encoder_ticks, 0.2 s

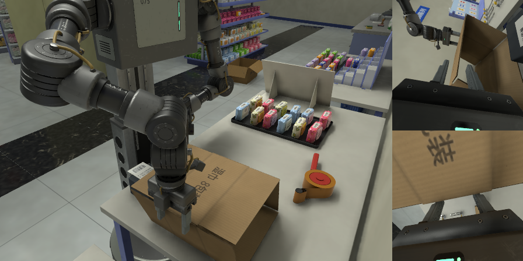R joints 79 36 -104 82 -68 -6 35, 547 -320 959, 0 -1 -100, 98 18 0, 68. L joints 8 17 -96 101 53 0 -81, 308 -78 977, 73 -68 0, 0 0 -100, 41. Torso joints 917. Base. Camera 931 -617 1494, -62 61 -49, 70 72 0
2949,2463,859,2978,1271,1980,2447,68,2139,2244,950,3197,2650,2044,1127,41,917,0,0,2048

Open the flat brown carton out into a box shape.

2949,2463,859,2979,1271,1980,2447,68,2144,2235,955,3187,2645,2038,1134,41,917,0,0,2048
